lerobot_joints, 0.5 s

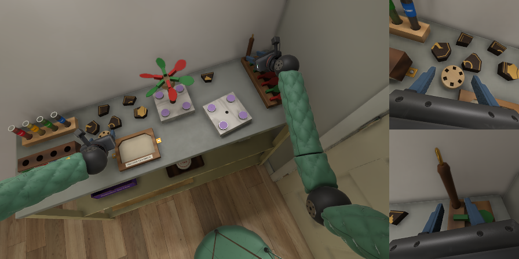R joints 23 -3 -4 76 26 -45 148, 977 -83 942, 77 39 -51, 45 -89 0, 46. L joints 36 78 -83 112 -4 -50 -73, 613 577 916, 68 28 -68, 38 -93 0, 79. Torso joints 943. Base. Camera 280 160 1696, 41 4 -91, -2 -100 -5
{"right_j1.pos": 22.8, "right_j2.pos": -3.4, "right_j3.pos": -3.7, "right_j4.pos": 76.3, "right_j5.pos": 26.0, "right_j6.pos": -45.0, "right_j7.pos": 148.1, "right_grip.pos": 42, "left_j1.pos": 36.5, "left_j2.pos": 77.8, "left_j3.pos": -83.2, "left_j4.pos": 112.0, "left_j5.pos": -3.5, "left_j6.pos": -50.3, "left_j7.pos": -73.0, "left_grip.pos": 71, "t1.pos": 943.4, "forward.pos": 0.0, "left.pos": 0.0, "turn_left.pos": 0.0}

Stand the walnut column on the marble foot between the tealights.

{"right_j1.pos": 25.9, "right_j2.pos": -4.6, "right_j3.pos": -3.7, "right_j4.pos": 68.6, "right_j5.pos": 25.8, "right_j6.pos": -40.7, "right_j7.pos": 146.5, "right_grip.pos": 42, "left_j1.pos": 36.5, "left_j2.pos": 77.8, "left_j3.pos": -83.2, "left_j4.pos": 112.0, "left_j5.pos": -3.5, "left_j6.pos": -50.4, "left_j7.pos": -73.0, "left_grip.pos": 71, "t1.pos": 943.4, "forward.pos": 0.0, "left.pos": 0.0, "turn_left.pos": 0.0}
